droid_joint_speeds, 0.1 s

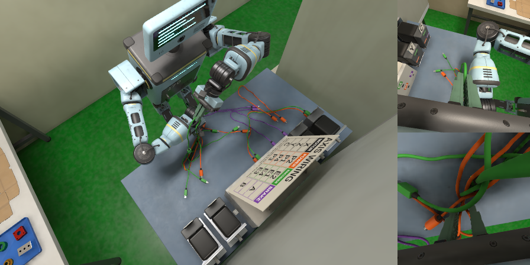R joints 94 31 -94 129 69 -90 98, 320 -90 37, 0 -1 -100, 1 -100 1, 22. L joints 133 10 -77 87 115 -67 -8, 429 -139 418, 0 -64 -77, -100 0 0, 4. Torso joints 441. Base. Camera 807 -381 1198, -37 23 -90, 64 76 -7

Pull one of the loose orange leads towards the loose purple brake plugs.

[-0.01, 0.02, -0.01, 0.01, -0.02, 0.01, 0.00, 0.80, 0.00, 0.00, 0.00, 0.00, 0.00, 0.00, 0.00, 1.00, 0.000, 0.000, 0.000, 0.00]
